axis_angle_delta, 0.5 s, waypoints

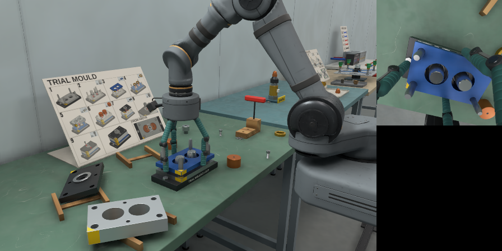R 470 200 46, 1 0 -100, 87 -50 1, 112. Base. Camera -61 819 411, 60 -74 -30, -78 -63 -1

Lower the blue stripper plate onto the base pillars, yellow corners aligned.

position: 0.0 0.0 -1.0; rotation: 0.52 -0.80 0.28 0.1; gripper: 10.3
